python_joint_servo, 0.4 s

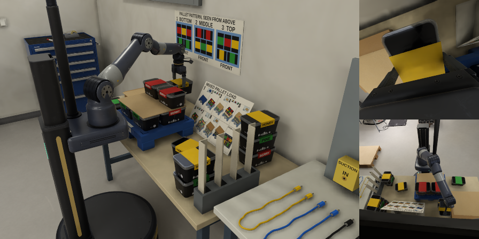R joints -25 67 35 0 78 -158, 648 272 210, 0 0 -100, 4 -100 0, 109. Torso joints 524. Base. Camera -231 -1360 841, 43 79 -44, 88 -48 -2
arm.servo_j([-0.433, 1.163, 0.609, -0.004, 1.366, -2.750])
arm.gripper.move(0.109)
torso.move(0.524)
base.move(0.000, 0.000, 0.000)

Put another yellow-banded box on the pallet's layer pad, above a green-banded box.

arm.servo_j([-0.449, 0.962, 0.620, -0.004, 1.556, -2.735])
arm.gripper.move(0.092)
